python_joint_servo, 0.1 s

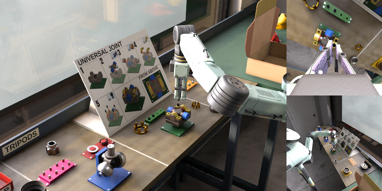R joints -48 111 73 110 -116 -97 -68, 641 -94 132, 1 0 -100, 1 -100 0, 8. Torso joints 620. Base. Camera 517 1250 876, 17 -86 -49, -98 -20 0
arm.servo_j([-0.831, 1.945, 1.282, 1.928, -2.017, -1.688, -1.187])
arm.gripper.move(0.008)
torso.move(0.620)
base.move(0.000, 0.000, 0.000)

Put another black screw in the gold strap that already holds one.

arm.servo_j([-0.903, 1.946, 1.262, 2.040, -2.046, -1.657, -1.340])
arm.gripper.move(0.007)
